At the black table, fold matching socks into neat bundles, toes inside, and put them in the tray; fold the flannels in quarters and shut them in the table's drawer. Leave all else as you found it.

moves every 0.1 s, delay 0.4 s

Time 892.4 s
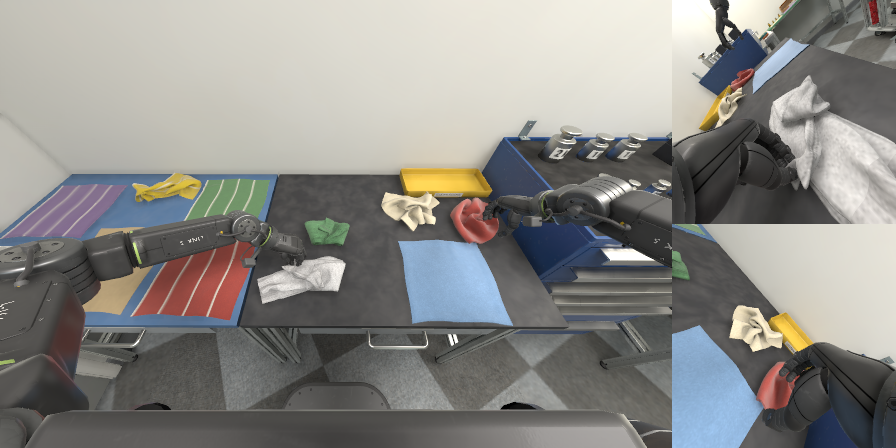C550 R602610343500600500482500598044t513511604i518567605m503568605r489568602l477570592e628551250 L469645335501600500401501483002t513469605i519454605m505455606r491467556l482467550e395574287 E500550

Lt501480493i498507498m499508495r500500497l501500498
L499504499t502478492i498508497m499510495
hold
Lt502478492r500500498l501500498
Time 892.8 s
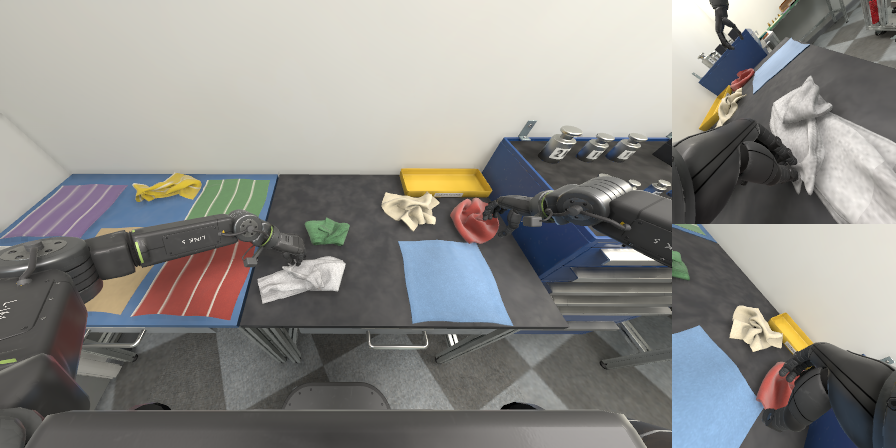C550 R602610343500600500482500598044t513511604i518567605m503568605r489568602l477570592e628551250 L470645335501600500401501483000t512469606i520458605m506457606r491467555l482467550e396574288 E500550

L499504498r500500498
L499503498r500500498l500500498
L501496497500502502500r500500498l500500498
L504489496499503505500r500500498
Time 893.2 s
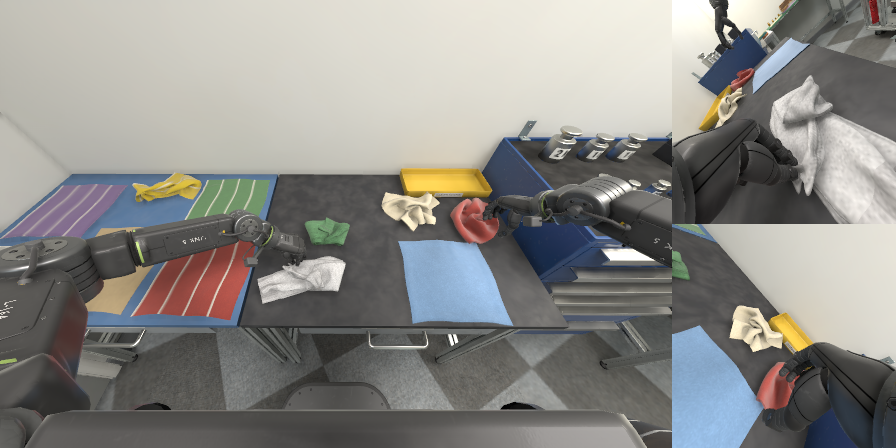C550 R602610343500600500482500598044t513511604i518567605m503568605r489568602l477570592e628551250 L470645336501600500401501483000t513469606i520458605m507457606r492467552l483467547e396574288 E500550

L507481496499504509500t501478492i497508497r500499498l500499498
L509476496499505511500r500499498
L512477495499507512500t501478492e514480519
L513481495499508513500t501477492m497510495r500499499l500499499
L515486494499510513500r500499499
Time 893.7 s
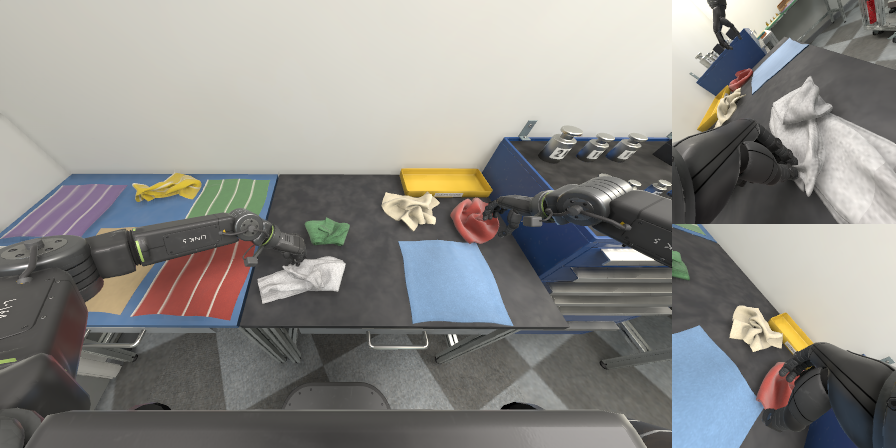C550 R602610343500600500482500598044t513511604i518567605m503568605r489568602l477570592e629551250 L471643335498600500401498485000t513468606i520458605m507457606r492467550l482467545e397572289 E500550

L517489494500510514500
L518492494500511514500r500499499
L519494493500511514500m497511494
L518497493500511514500
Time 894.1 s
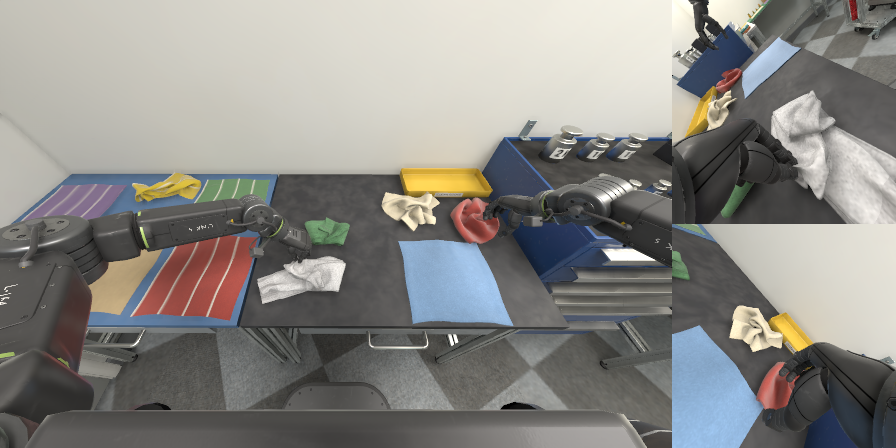C550 R602610343500600500482500598044t513511604i518567605m503568605r489568602l477570592e628551250 L474636334484599499402484493000t513468606i520458605m507457607r492466548l482466543e401566295 E500550

L518500492501510513500
L518504492502509512500
L517507492502508511500
L515507492502507510500
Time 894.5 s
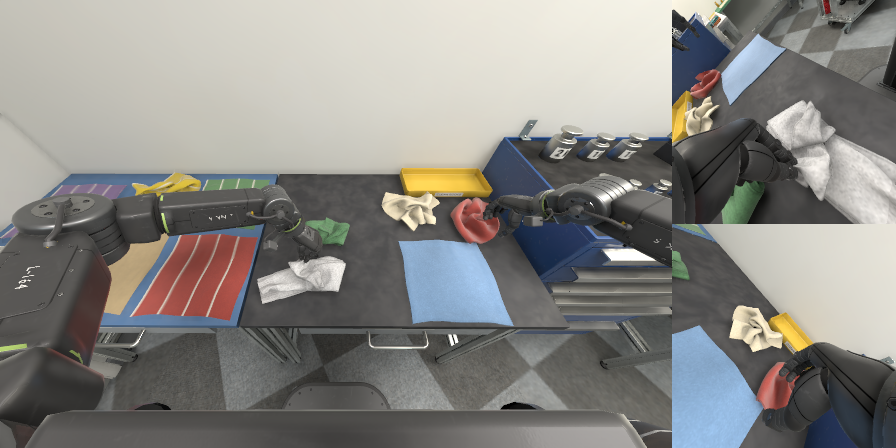C550 R602610343500600500482500598044t513511604i518567605m503568605r489568602l477570592e628551250 L480634332469595502405469505000t513468606i520458605m507457607r492465547l482465543e410563302 E500550

L512507493501506509500
L508505495501504506500
hold
hold
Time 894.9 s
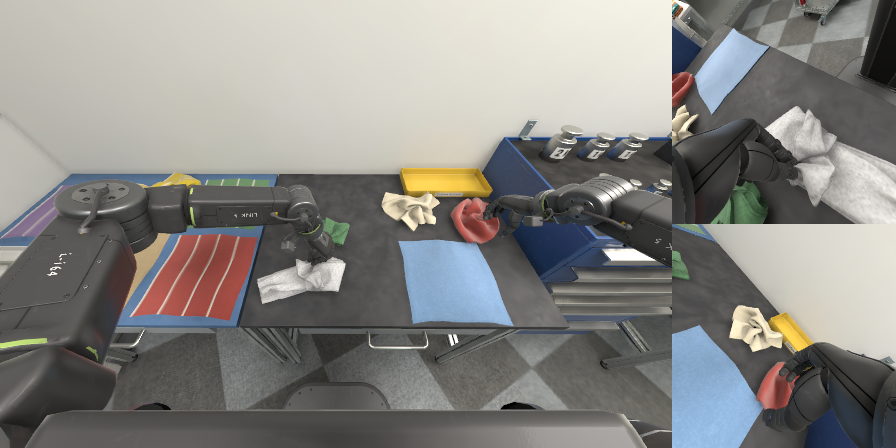C550 R602610343500600500482500598044t513511604i518567605m503568605r489568602l477570592e628551250 L486635330455589508412455514000t513468606i520458605m507457607r492464547l482465543e420562306 E500550

hold
hold
hold
L499500499
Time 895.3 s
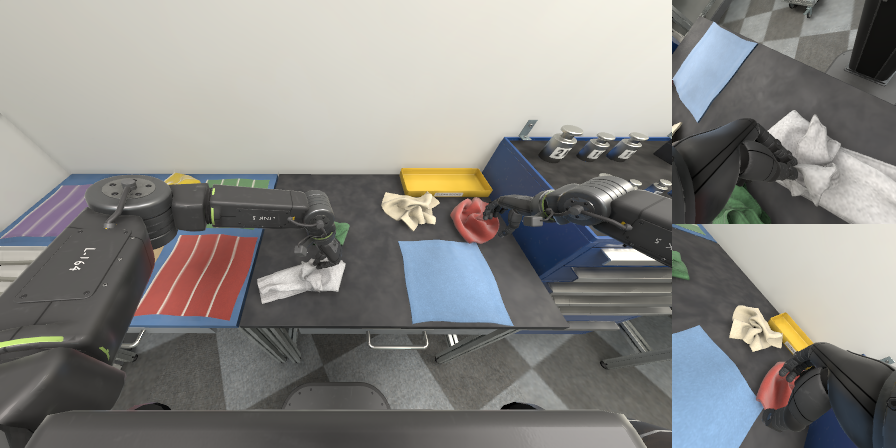C550 R601610343500600500482500598044t513511604i518567605m503568605r489568602l477570592e628551250 L488637329451586510415450517000t513468606i520458605m507457607r492464547l482465543e424563308 E500550

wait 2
L502503497500501499500
L506505495500501498500
L509507493499500497500
L510507493499500497500
L507505494
